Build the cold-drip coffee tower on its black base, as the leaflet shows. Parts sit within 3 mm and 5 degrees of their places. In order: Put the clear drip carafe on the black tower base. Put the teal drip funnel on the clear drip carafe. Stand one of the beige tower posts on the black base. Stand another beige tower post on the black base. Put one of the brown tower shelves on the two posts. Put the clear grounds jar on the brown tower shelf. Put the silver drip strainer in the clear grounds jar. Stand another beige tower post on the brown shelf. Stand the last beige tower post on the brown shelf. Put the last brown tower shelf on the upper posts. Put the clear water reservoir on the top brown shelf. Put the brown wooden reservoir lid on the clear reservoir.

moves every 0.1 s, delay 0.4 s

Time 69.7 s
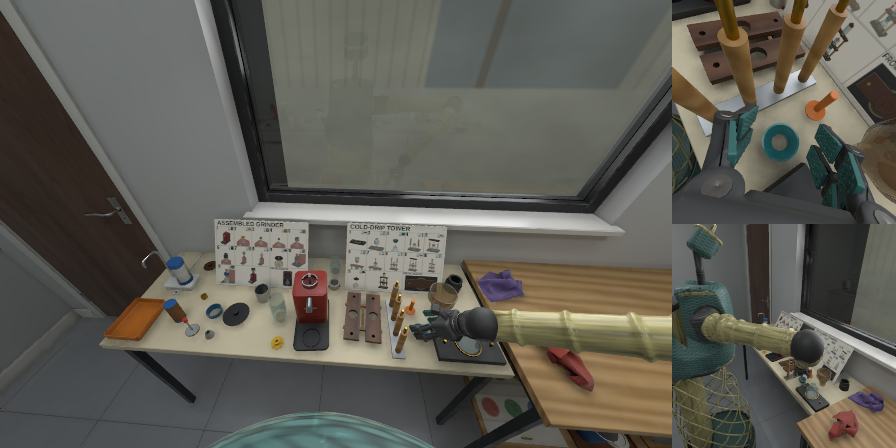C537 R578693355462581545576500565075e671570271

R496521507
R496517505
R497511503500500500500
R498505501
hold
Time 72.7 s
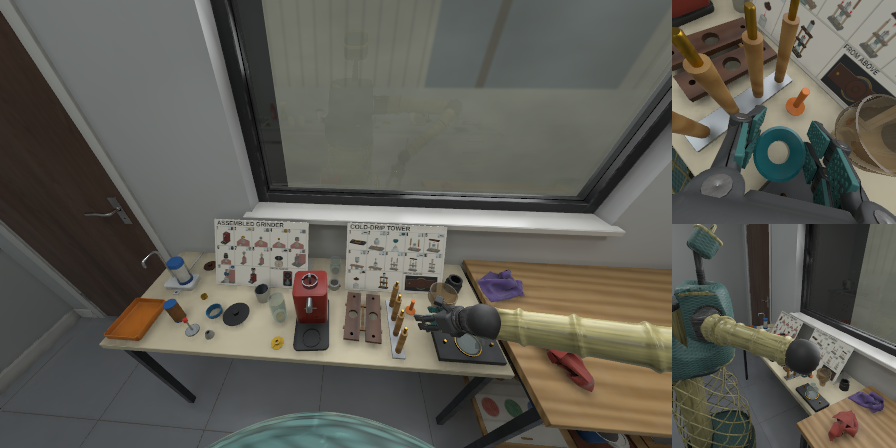C537 R582686358473581553589500545056e675575263

R528487497500518500500
R530490496500517500500
R532493496500517500500
R531494496500517499500e504504484
R529495496500515499500e503506485
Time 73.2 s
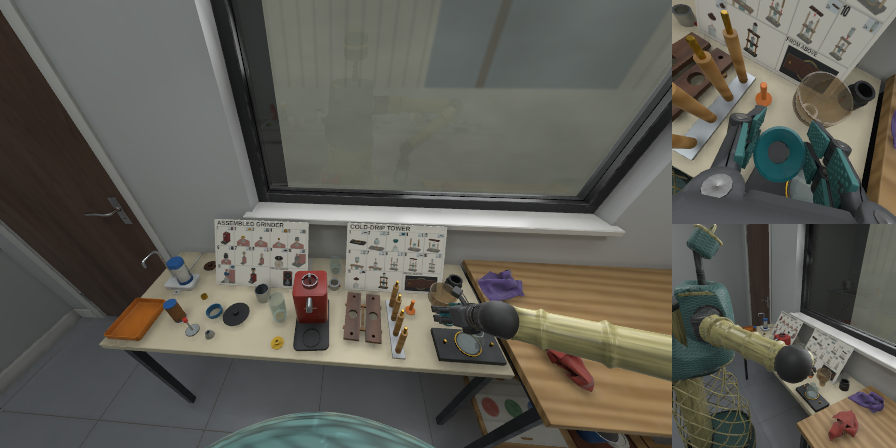C537 R595675356492581558599500513056e679576251

R524499497500512499500e502504490
R518503498500510500500
R510507499500506500500
R504508499500503500500
R500505499
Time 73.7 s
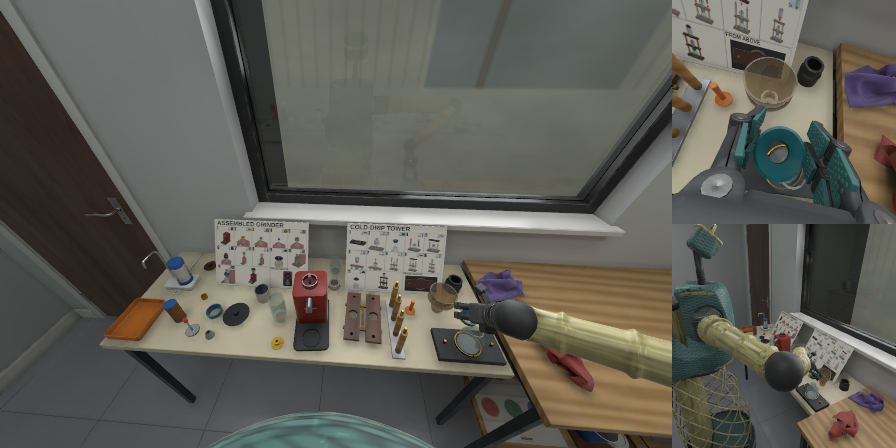C537 R612672354510581558598500482056e681577241

hold
R499500500
hold
hold
hold
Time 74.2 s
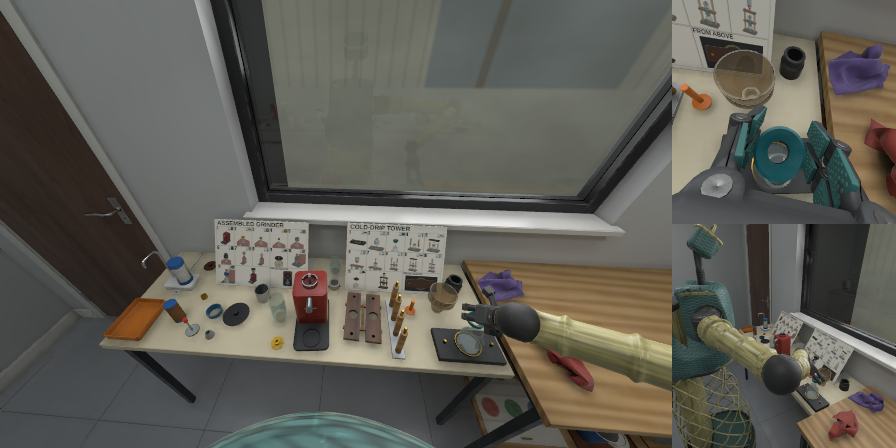C537 R617674353516581557596500472056e682579239

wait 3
R500500499
R500500496
R500500494
R500500494
R500500495
R500500495
R500500495
R500500494
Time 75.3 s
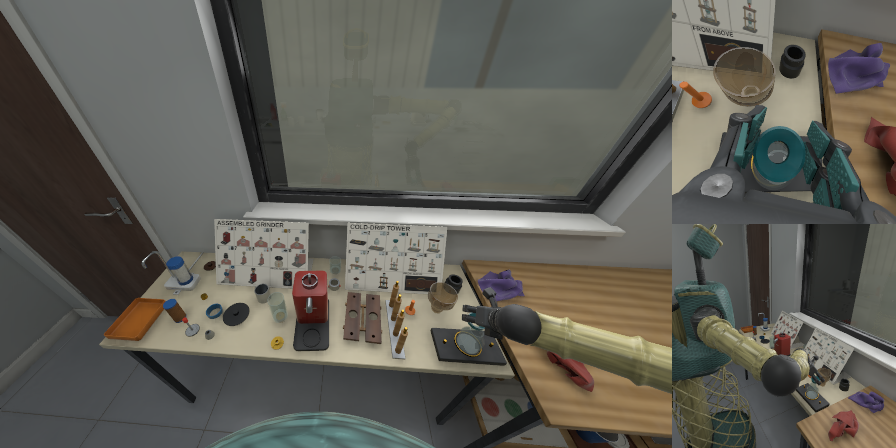C537 R617675352516581557596500472056e682579238

R500501494
R500501495
R500502497
R499503499
R499504500
